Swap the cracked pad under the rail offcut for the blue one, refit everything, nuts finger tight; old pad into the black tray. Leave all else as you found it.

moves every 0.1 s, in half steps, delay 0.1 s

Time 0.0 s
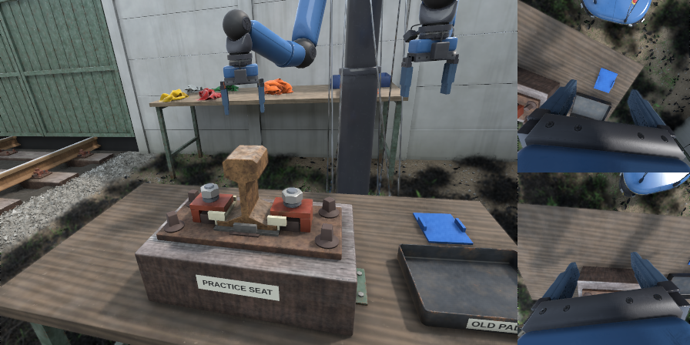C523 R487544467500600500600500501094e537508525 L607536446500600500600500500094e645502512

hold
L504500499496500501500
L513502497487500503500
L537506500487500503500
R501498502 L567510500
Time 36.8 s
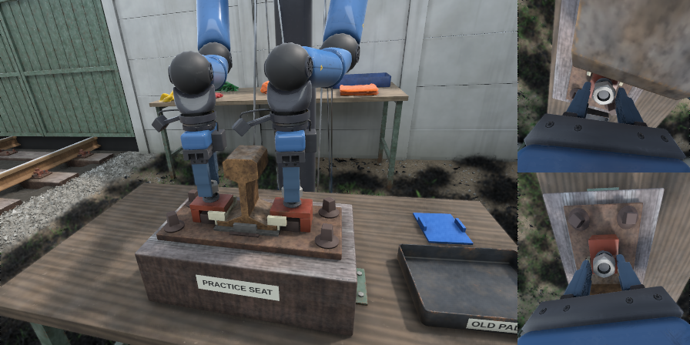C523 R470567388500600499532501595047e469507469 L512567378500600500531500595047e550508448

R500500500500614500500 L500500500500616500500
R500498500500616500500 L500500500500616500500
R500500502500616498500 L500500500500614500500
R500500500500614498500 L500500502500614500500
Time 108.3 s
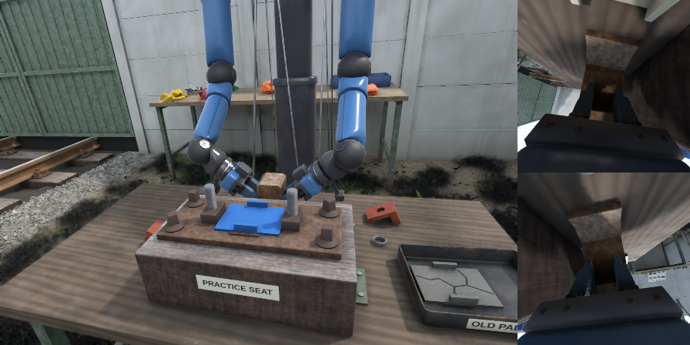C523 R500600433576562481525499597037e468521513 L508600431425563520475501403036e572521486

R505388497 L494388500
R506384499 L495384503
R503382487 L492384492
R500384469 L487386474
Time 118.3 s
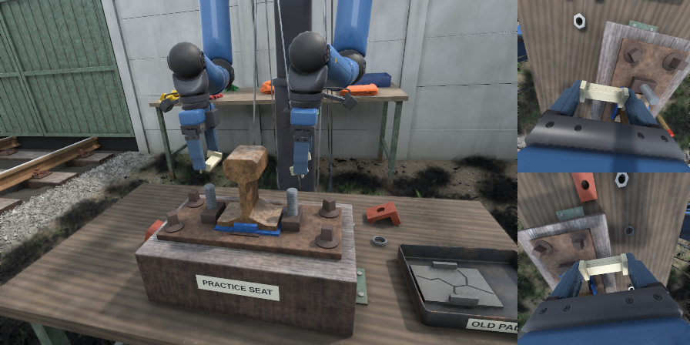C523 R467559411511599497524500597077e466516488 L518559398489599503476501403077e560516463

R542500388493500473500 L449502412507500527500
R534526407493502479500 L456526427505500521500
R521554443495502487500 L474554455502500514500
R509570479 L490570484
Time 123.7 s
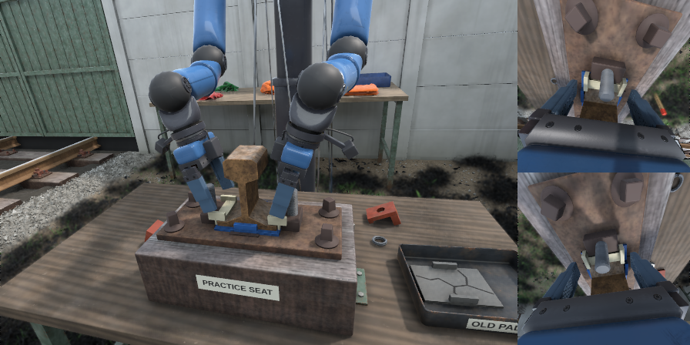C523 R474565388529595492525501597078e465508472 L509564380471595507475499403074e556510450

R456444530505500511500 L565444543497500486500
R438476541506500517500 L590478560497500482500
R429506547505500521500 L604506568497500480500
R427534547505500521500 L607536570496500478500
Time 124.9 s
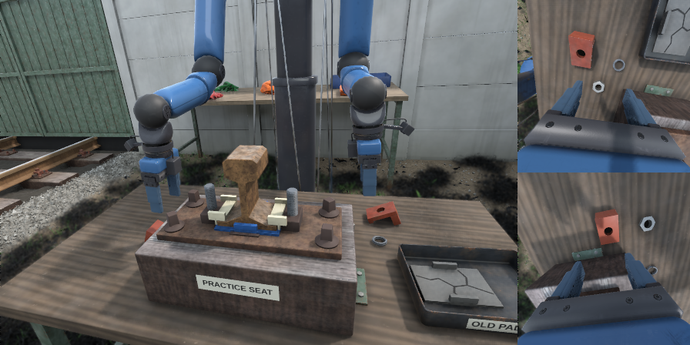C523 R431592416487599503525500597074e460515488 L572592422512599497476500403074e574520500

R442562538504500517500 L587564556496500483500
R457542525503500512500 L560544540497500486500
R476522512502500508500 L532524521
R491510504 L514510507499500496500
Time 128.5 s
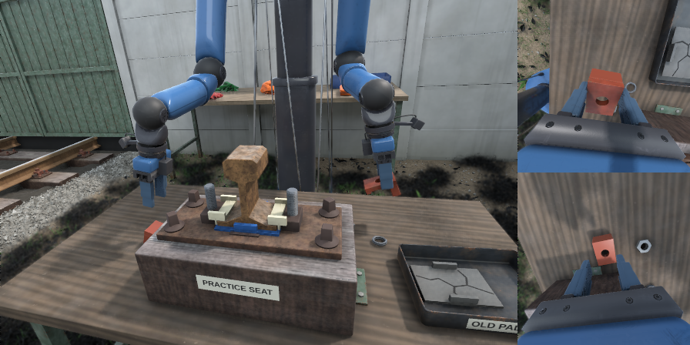C523 R428583418484599503524501597046e461517492 L576583424516599496475500403056e574519505

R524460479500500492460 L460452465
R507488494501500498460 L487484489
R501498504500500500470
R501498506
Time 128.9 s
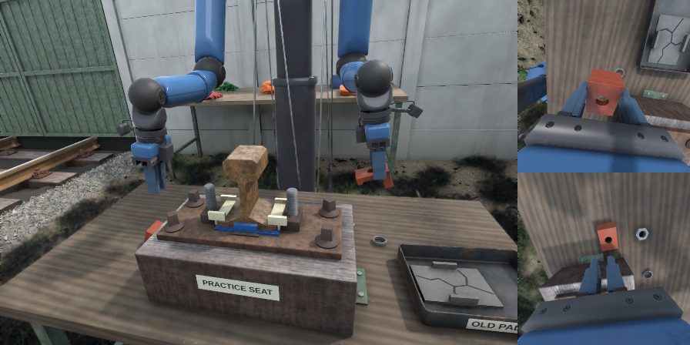C523 R431577415487599503524500597003e461516490 L571578419513599497475501403056e574520500

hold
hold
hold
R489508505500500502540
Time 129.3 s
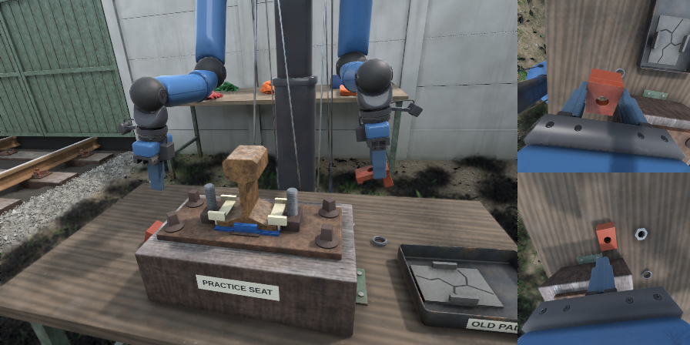C523 R431577415487599503524501597000e461516491 L571578419513599497475500403056e574520500

R479520514501500506540
R465548525504500509540
R456574530503498512540
R469586522502498508540
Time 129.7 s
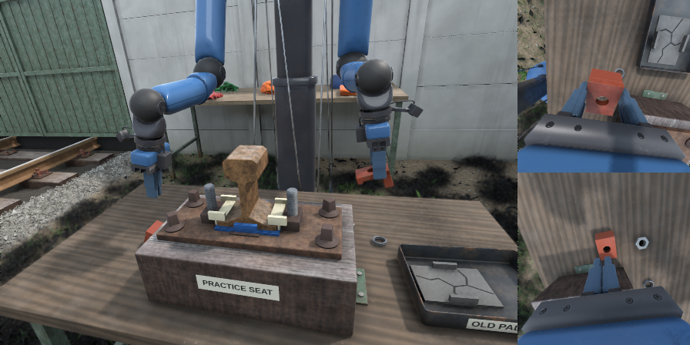C523 R424588420481598505524500597021e460517492 L571578419513599497475500403056e574520500

R486582510501500504540
R496556501500500502539
R500528500
R502510500
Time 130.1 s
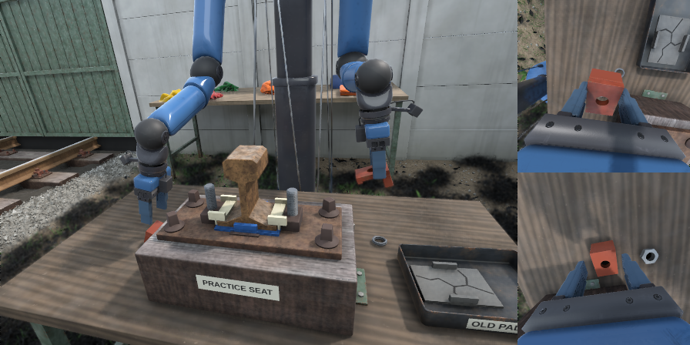C523 R422601421479598506523499597074e459515489 L571578419513599497475500403056e574520500

hold
R500500502
hold
hold
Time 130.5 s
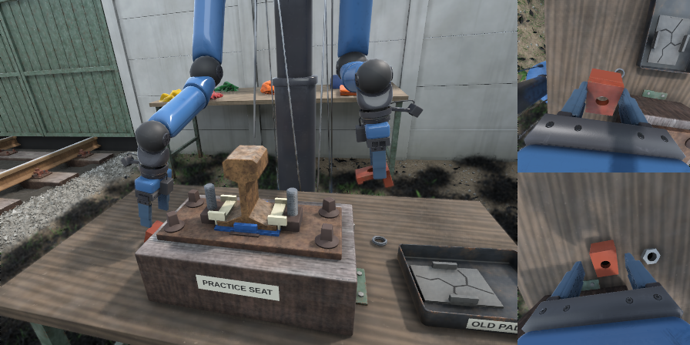C523 R422601421479598506523499597074e459515488 L571578419513599497475500403056e574520500

hold
hold
hold
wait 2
R499498502
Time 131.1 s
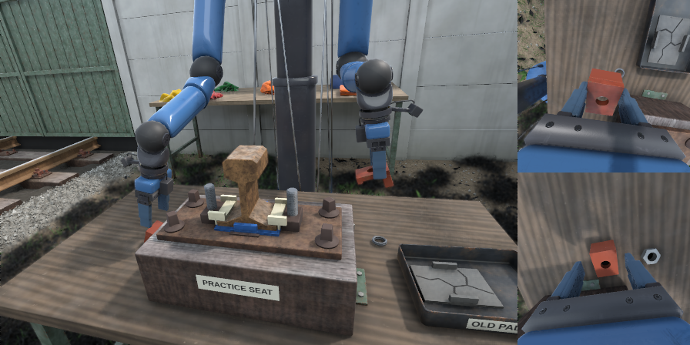C523 R422601421479598506523499597074e459515488 L571578419513599497475500403056e574520500

R497498503
hold
hold
hold
R500510500498500500500
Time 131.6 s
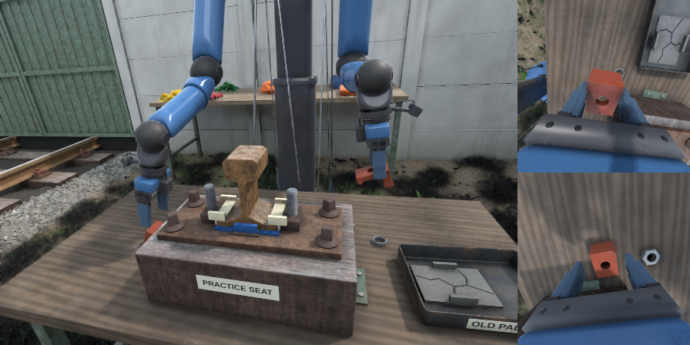C523 R422601421479598506523499597074e459515489 L571578419513599497475500403056e574520500

R502524500
R502540500
R500552500
R498544500
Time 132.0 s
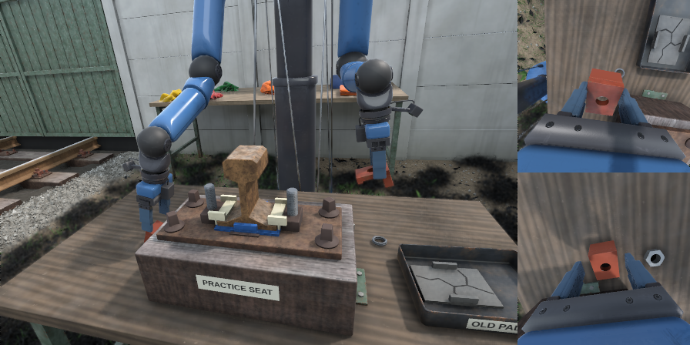C523 R422608421479598505523500597074e457514484 L571578419513599497475500403056e574520500

R500526500498500499460
R500512500498500499460
R500504502500500500460
hold
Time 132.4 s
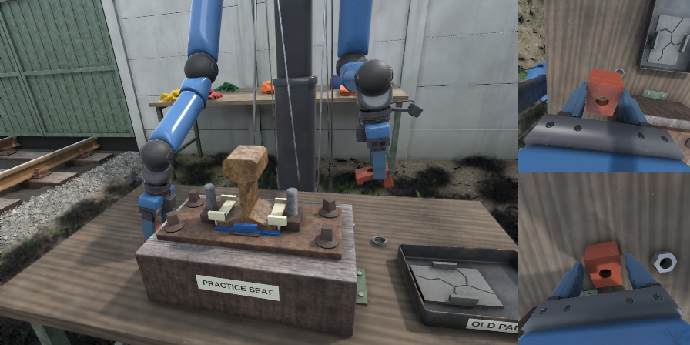C523 R422613421480598504523501597067e456512482 L571578419513599497475500403056e574520500

R500500500500500500460
R500500500500500500490
R500500500500500500490
R500500500500500500490
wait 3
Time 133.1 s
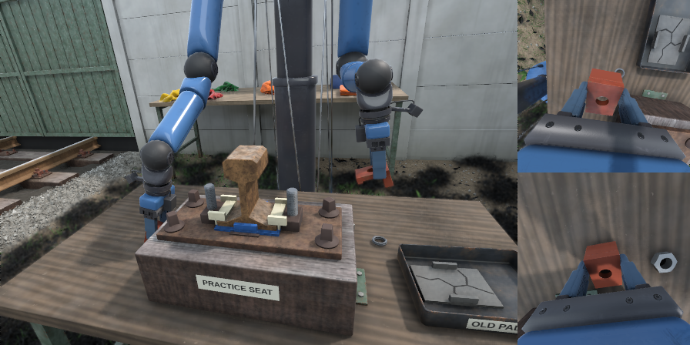C523 R422613421480598504523500597056e456512482 L571578419513599497475500403056e574520500

R498488500 L492490494500500502500
R498470500 L480484485501500504500
R500434498 L457474468502500508500
R502402501 L434464453503500512500
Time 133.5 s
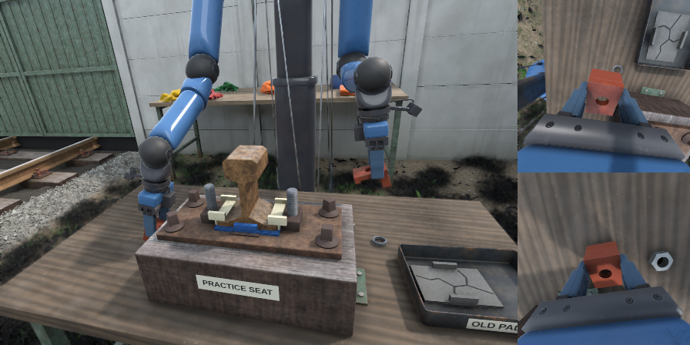C523 R422607421480598505523500597056e458515486 L566575415509600498475501403056e574520495

R507380496 L418454438502500514500
R514372490499500496500 L410448430502500516500
R535376475498500490500 L405446425504500517500
R558384458496500484500 L402446424504500517500
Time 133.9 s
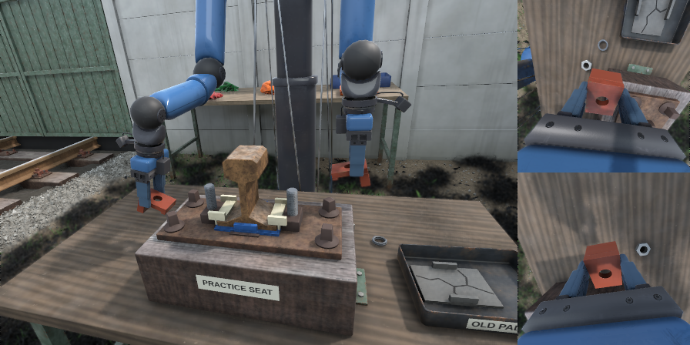C523 R426581418483599503523501597056e461517492 L546565401498600501475501403056e569520476

R575394446495500481500 L402454424503500518500
R586400439495502479500 L402464424503500518500
R597416434494502475500 L407482427503500518500
R604438430493500473500 L415498435502500516500
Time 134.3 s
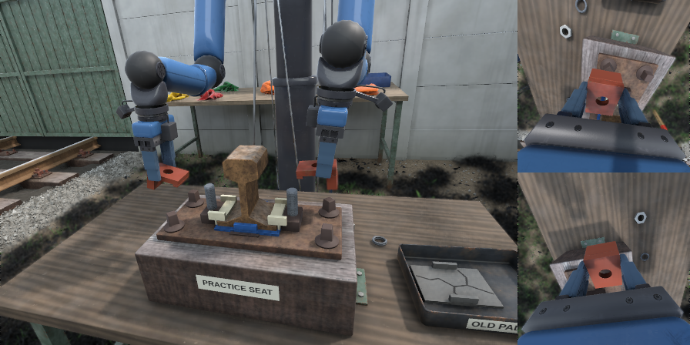C523 R444561405499600500524500597056e461514483 L525559384486599504475500403056e561514456

R605472428493500473500 L441506455503500512500
R600500431493500473500 L467502475
R576510450495502479500 L487500491
R544506472495502489500 L498496499499498502500
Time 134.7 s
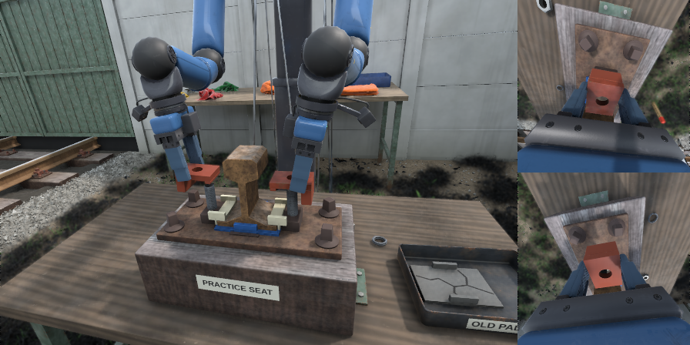C523 R464560391518598496525500597056e463509473 L516561377481598506475501403056e557509448

R520498489497500495500 L500494502
R508494498
hold
hold
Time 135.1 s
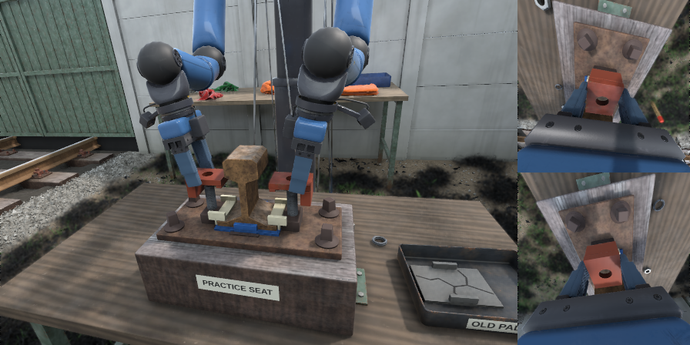C523 R467561390520598495525500597056e464509472 L516561377480598505476500403056e557509448

hold
R500496502500500498500
R500494502
hold
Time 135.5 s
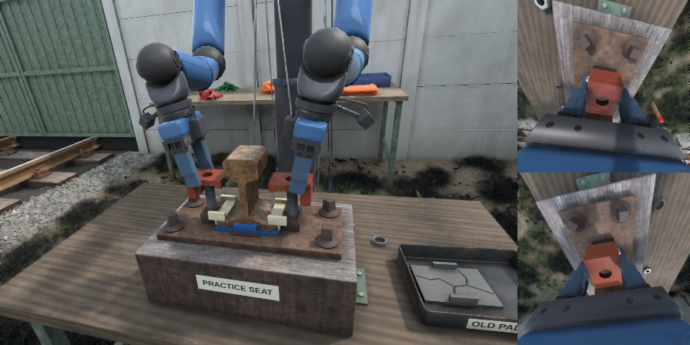C523 R467561389520598495525500597056e464509472 L516561377480598505476500403056e557509448

hold
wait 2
R503494503 L499494504
hold
L501492504
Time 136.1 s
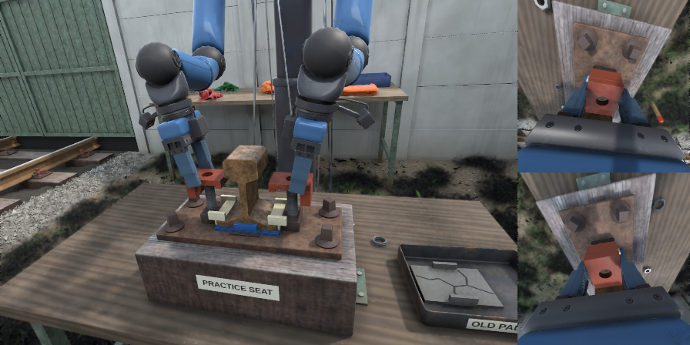C523 R467561389520598495525500597056e464509472 L515561377480598505476500403056e557510448

hold
hold
R499502502 L502504501
R496512501500502500500 L502514501500502500500
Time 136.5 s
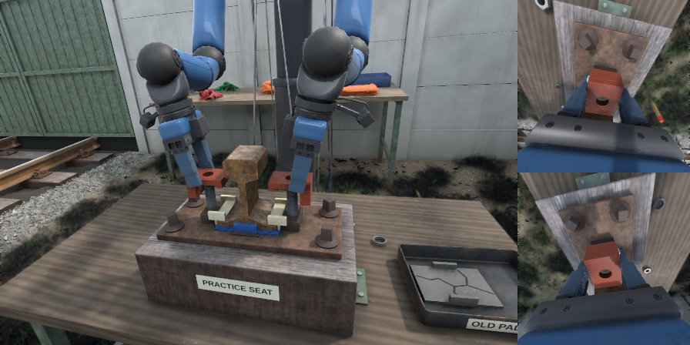C523 R467561389520598495525500597056e464509472 L516561377480598505476500403056e557510448

R498526500 L502526501
R500538502 L500538502
R501546504 L500544502
R499544502 L500542502
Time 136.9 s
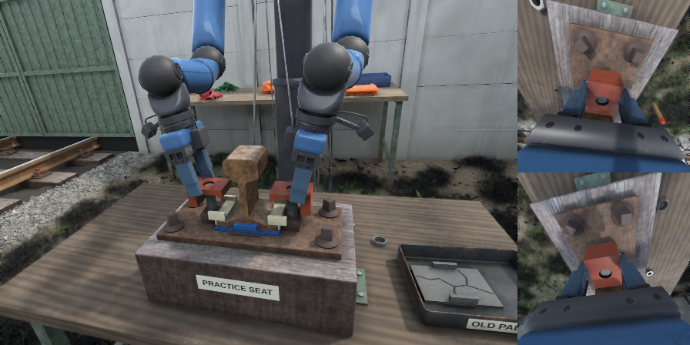C523 R467569389520598495525500597056e464509472 L516569377480598506475500403056e557510448

R499530502 L500530502
R500514502 L500516502
R500504502 L500504502
hold
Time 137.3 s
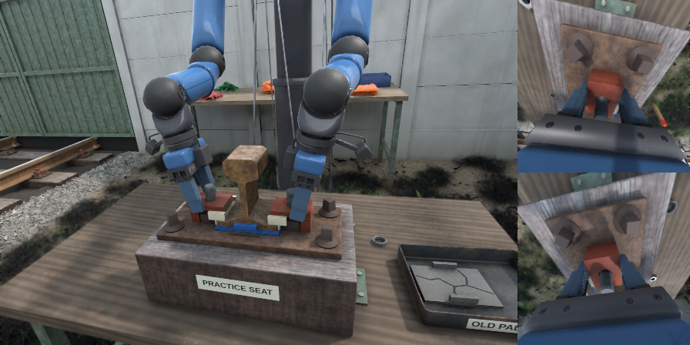C523 R466576389520598494525500597056e464508472 L516576377480598505475500403056e556509448

hold
R500494500 L500494500
hold
hold
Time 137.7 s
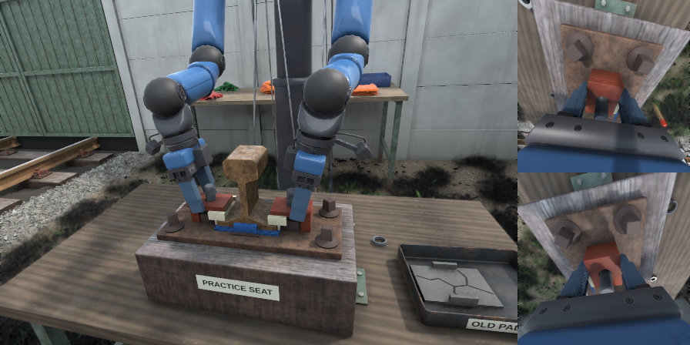C523 R466576389520598495525500597056e464508472 L516576377480598506475500403056e556509448

hold
R500494502
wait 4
R500498502500500500518 L500498502500500500518
hold
hold
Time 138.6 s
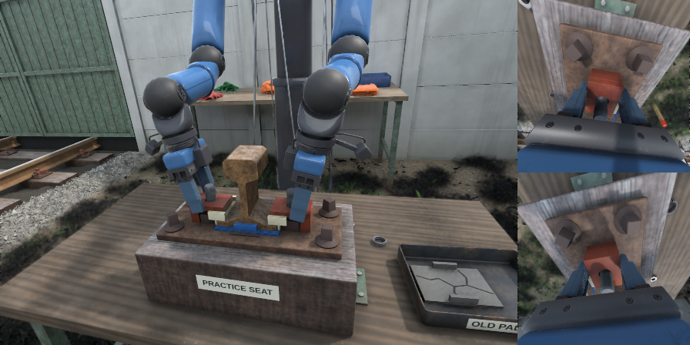C523 R466576389520598494525500597056e464508471 L516576377480598505475500403056e556509447

hold
hold
hold
hold
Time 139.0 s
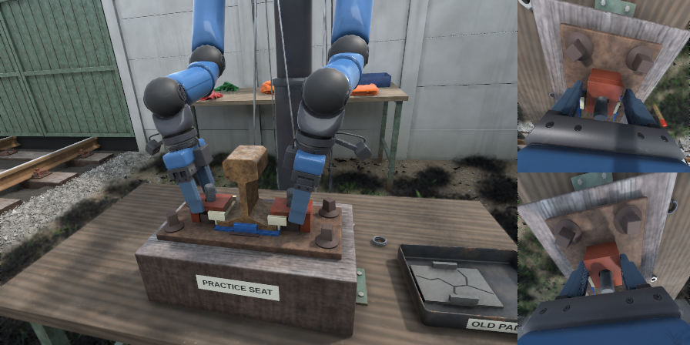C523 R466576389520598494525500597072e464508471 L516576377480598505475500403074e556509447

hold
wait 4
R500500500
L500500498
hold
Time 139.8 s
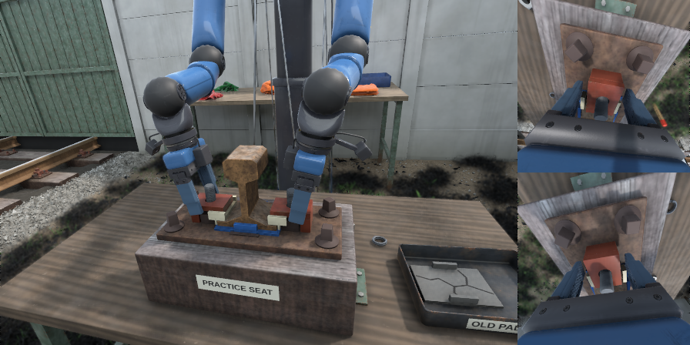C523 R466576389520598495525500597074e463508471 L516576377480598506475500403074e556509447

hold
hold
R500492500 L500492502
R500482502500500500480 L503482503498500500480
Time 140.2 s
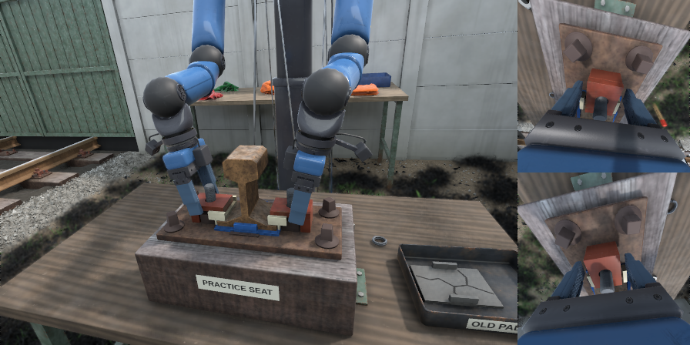C523 R466576389520598495525500597074e463508471 L516576376480598506475500403074e556509447

R501458506 L505458505
R502434514 L513436509500500498500
R506434540501500504500 L541434523499500496500
R510452570502498508500 L572452539500500492500
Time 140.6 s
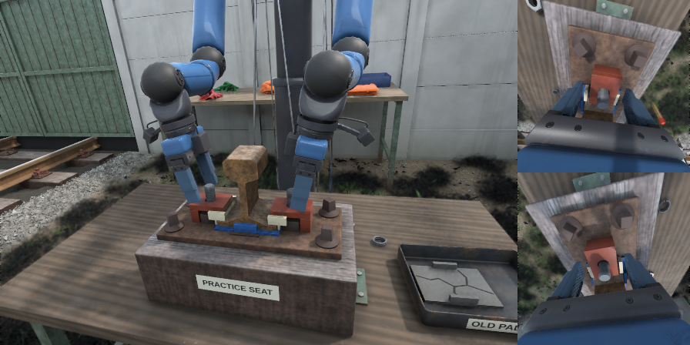C523 R467564393519598495526500597057e464511476 L520564379482598504475499403054e559511451

R514482595502498510500 L598482551499500490500
R518514609505500511500 L612512558497500488500
R517550607505500511500 L610550559497500488500
R513574598503500512500 L602576552497500488500
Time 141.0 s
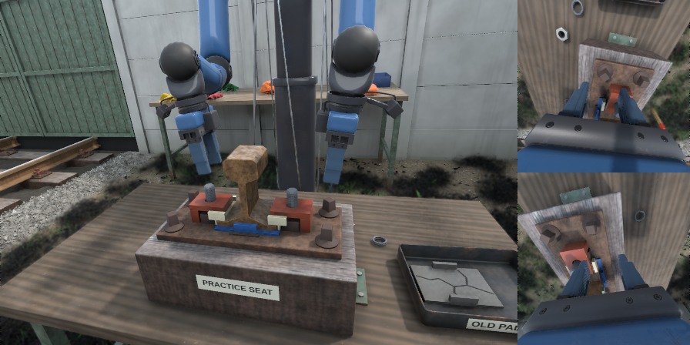C523 R470566415511599497525500597054e468518496 L542566390489599502475499403054e567518466

R513590590503500512500 L595592548499500490500
R511596584504500509500 L588598546499500490500
R510602580504498507500 L583602543498500490500
R511604574502498508500 L576604540498500490500
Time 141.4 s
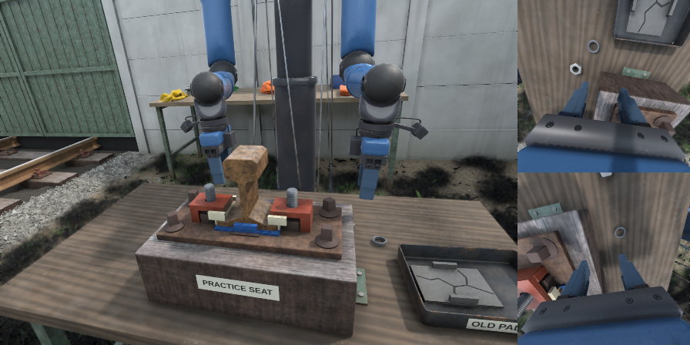C523 R472584432504600499525500597054e469521514 L560584399495600501475500403054e572520479

R508608554501500506500 L555608529498500492500
R504604530 L529606515
R501574512 L512576505
R500538502 L504540499
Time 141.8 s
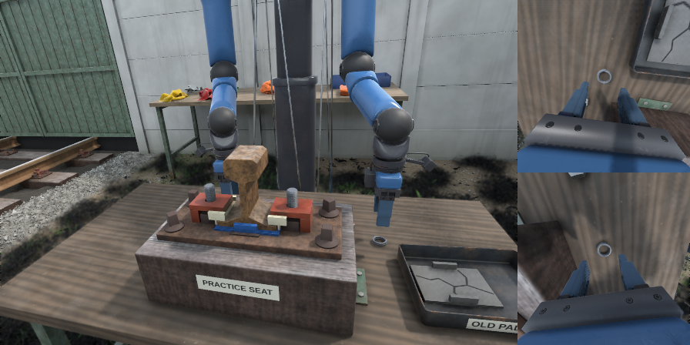C523 R474608442501600500524500597054e469521516 L570608405499600500475500403054e572520479

R500514498 L500516498
R500504500
L500498502
hold
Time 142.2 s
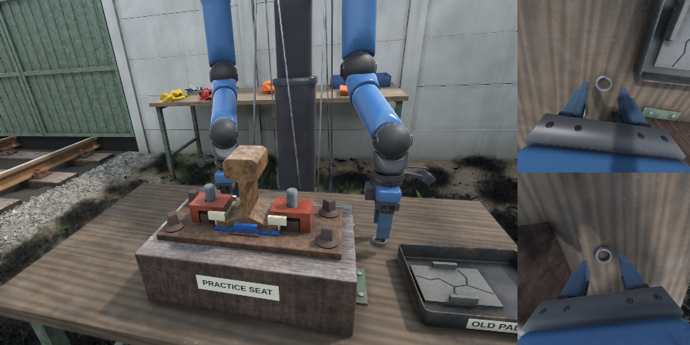C523 R474610442501600500524500597054e469521515 L570610404499600500475500403054e572520478

R500500500500500502500 L500500500
hold
R500500500500500500500
R500498500
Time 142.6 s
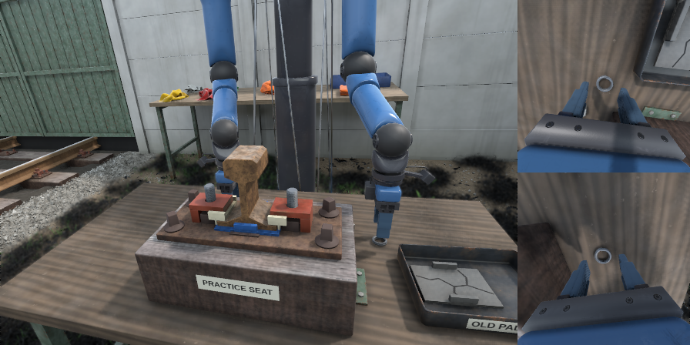C523 R474610442500600500524500597054e469521515 L570610405499600500475500403054e572520478

hold
hold
R502508500 L500506498498500499500
R501518498 L497516497
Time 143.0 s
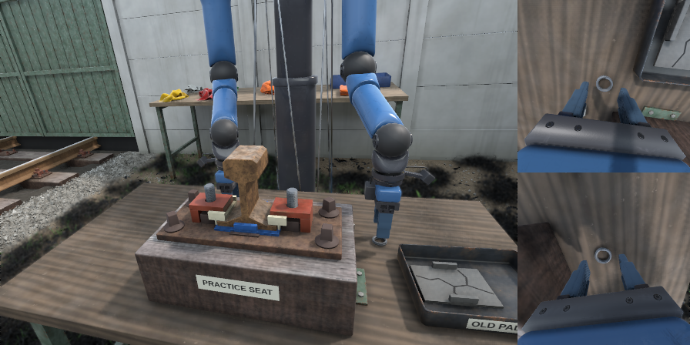C523 R474611442500600500525500597054e469521515 L570611404500600499475499403054e572520478

R500532498 L498532499
R500542500 L500542500
R500536500 L500534500
R500520498498500500460 L500518500500500500460
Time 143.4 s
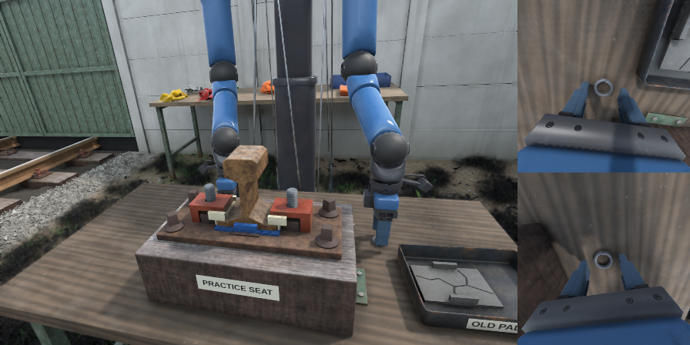C523 R474618441500600500524500597054e469520511 L570618404500600499475499403054e572519474

R500510502498500500460 L500510500500500500460
R500504502500500500460 L500504502500500500460
hold
R500500500500500500460
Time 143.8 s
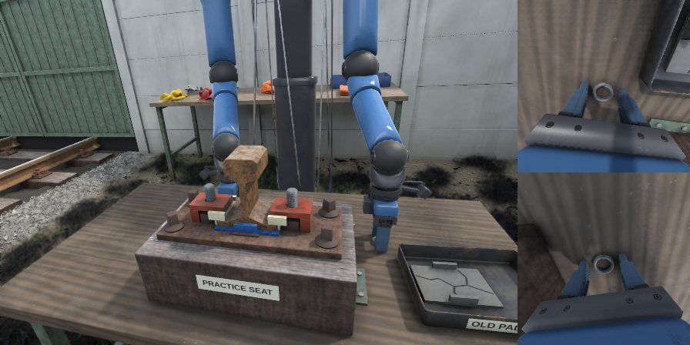C523 R474620441500600500524500597042e469520510 L570620404500600499475499403050e572519473

R500500500500500500463 L500500498500500500460
L500500500500500500490
L500500500500500500490
L500500500500500500490
